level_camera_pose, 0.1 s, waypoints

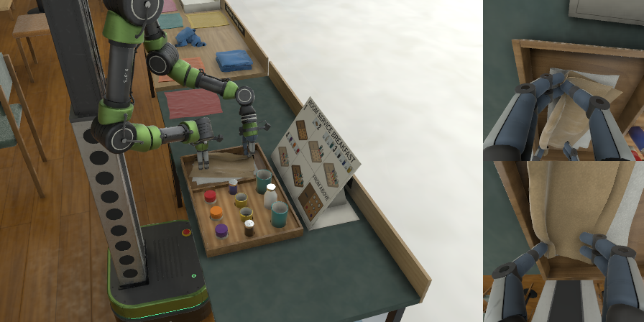R -163 1092 1344, -2 99 12, 19 12 -97, 49, tips 0 -34 145, 12 33 147, -12 33 147. L 25 1094 1389, -1 100 1, 26 1 -96, 0, tips 0 4 146, 12 -7 148, -12 -5 147. Base. Camera 1135, 0 63 77, 100 1 0
R459773586498599512519512403049t500500500i500500500m500500500 L506774597499600501526501404000t500500500i500500500m500500500 B500500500

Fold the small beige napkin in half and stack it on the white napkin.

R460774585498599513520513403050t500501500 L506774597499600501525501403000t500475485i500522489m500518490 B500499500
